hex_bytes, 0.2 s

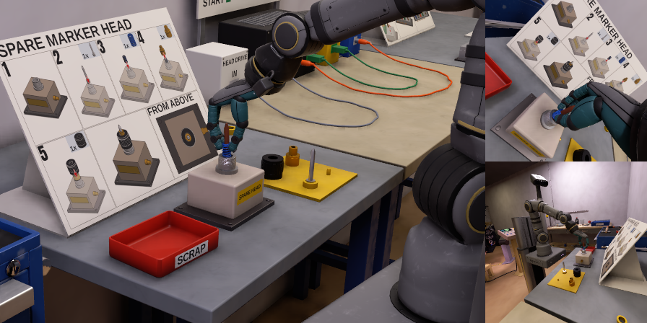R -2 424 1193, 0 100 0, -84 0 55, 8, tips 13 29 105, 20 50 106, 5 49 106. Base. Camera 536, 2 36 93, 100 -5 0

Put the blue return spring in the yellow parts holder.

8027FA773800800800FFF800800800800800800800800800800800800
